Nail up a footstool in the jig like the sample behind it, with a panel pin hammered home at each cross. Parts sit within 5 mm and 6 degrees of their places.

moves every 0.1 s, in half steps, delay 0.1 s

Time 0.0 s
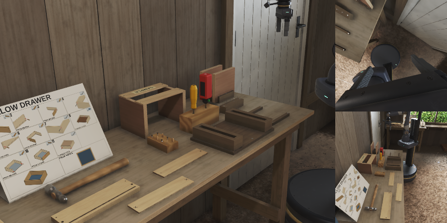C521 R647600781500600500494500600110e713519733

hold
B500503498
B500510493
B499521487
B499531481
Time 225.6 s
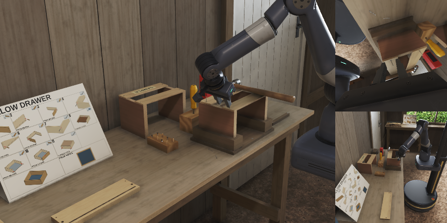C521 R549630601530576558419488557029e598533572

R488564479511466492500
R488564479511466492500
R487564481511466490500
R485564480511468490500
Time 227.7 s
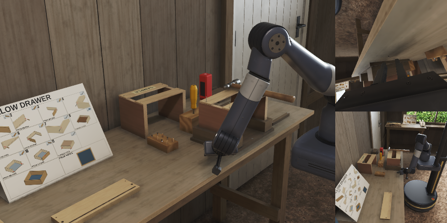C521 R541672589497557582400500496026e575560552

hold
hold
R504506502500500500489
R504514502500498500500
R502514501
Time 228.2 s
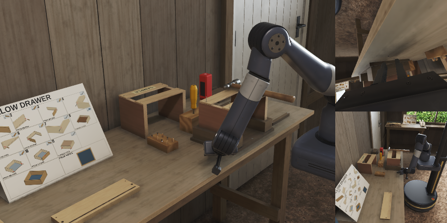C521 R541672589497557582400500496021e575560552

R503510499
R502506501
hold
hold
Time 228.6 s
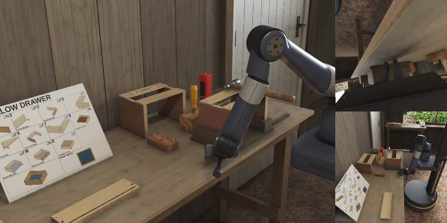C521 R541675589496557582400500495015e573562551

hold
hold
R503500499
hold
R502500501
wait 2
R502500501
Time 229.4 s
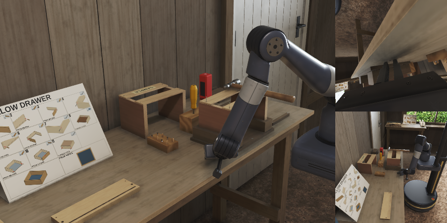C521 R541675589496557582400500495015e573563551

hold
hold
R502500501
R502502501
hold
hold
hold
R502500501
hold
R502498501
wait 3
R500500500500500500486
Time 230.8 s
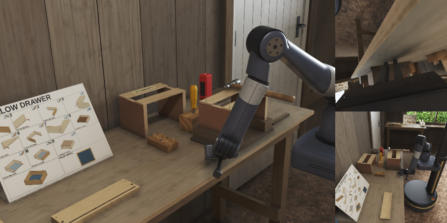C521 R541675589496557582400500495015e573563551

hold
R502498501
hold
hold
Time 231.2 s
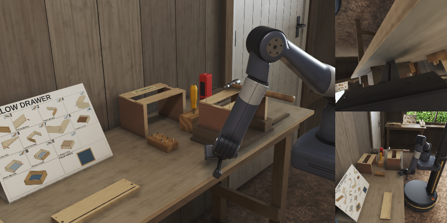C521 R541675589496557582400500495002e573563551

hold
R502480501
R502458501497500501500
R507440503493504501500
R511428510488510503500
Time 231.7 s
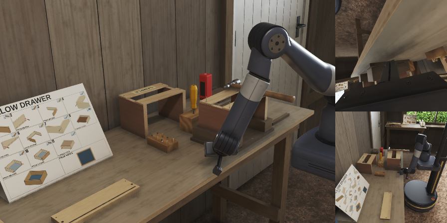C521 R541671589496558581400500495002e576559552

R515418514479514503500
R519410516472516502500
R522406515472518502500
R522406515471518504500
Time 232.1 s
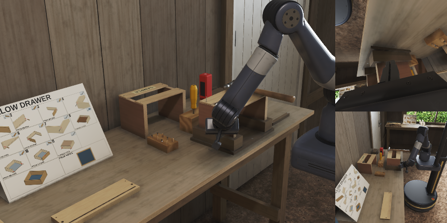C521 R544654592502570572400498504002e589542561

R522404515470518503500
R521404517470518503500
R522412519471518504500
R526418524471518504500
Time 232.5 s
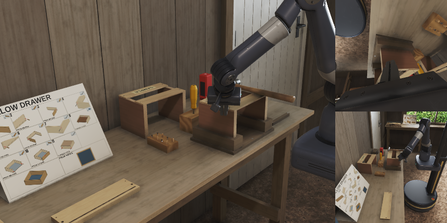C521 R548633595508584553402498518002e608528571

R535440534471518506500
R544462547472518509500
R552480558472518509500
R557494562473518509500
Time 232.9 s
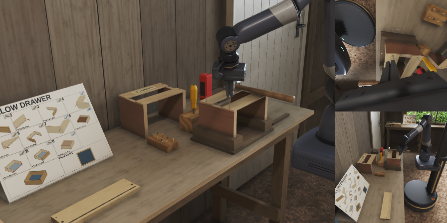C521 R555619602510594532405499532002e624522577

R559500566472518511500
R560502569473518514500
R559502568473518514500
R556500569475518515500
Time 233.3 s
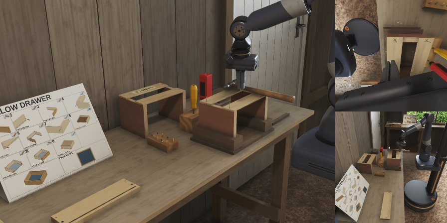C521 R568619617504599510411499545002e634520581

R558500569475516515500
R558498569476516517500
R556498569476518517500
R556498569476518517500
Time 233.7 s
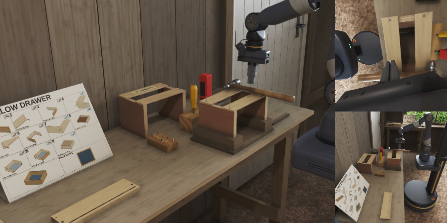C521 R580618632491599490417498556002e638520585

R556500569476518517500
R552502567477518516500
R540518550483514512500
R526534530489508508500
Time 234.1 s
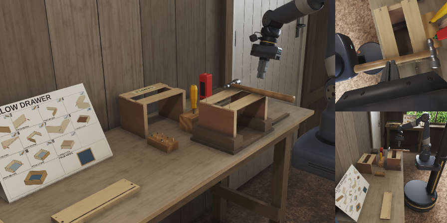C521 R592618647476594475426499567002e638522596

R510540511
R501540503
R498524499500500500500
R501508498
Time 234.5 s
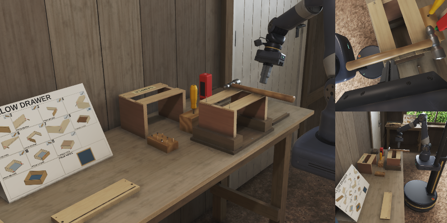C521 R595627651471591471429500570002e637524604

hold
hold
hold
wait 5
R499500497
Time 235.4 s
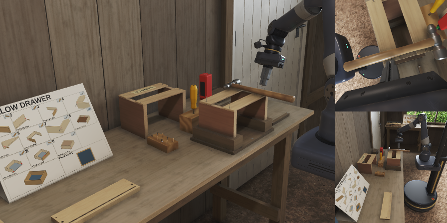C521 R595628651471591471429500570002e636524604

hold
hold
hold
R499504497505498503500
R496508494510496502500
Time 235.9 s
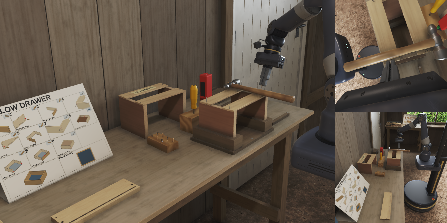C521 R594628651471591471429500570002e636524604

R494508493
R494508493504498502500
hold
hold
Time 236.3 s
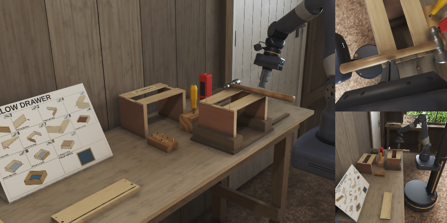C521 R593630650470592475427495568002e636524602

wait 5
R498500499
R497500496
R497500496
hold
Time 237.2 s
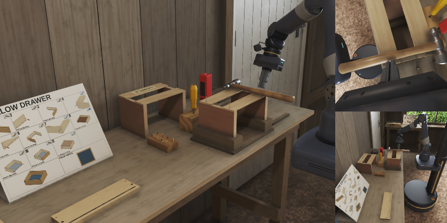C521 R593630649470592475427495568002e636524602

hold
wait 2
R501502498
R501504498
hold
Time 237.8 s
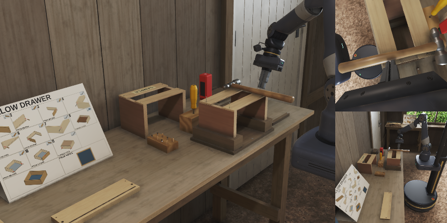C521 R593630649470592475427495568002e636524602

hold
hold
hold
R500502500
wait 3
R500502500500500500510
hold
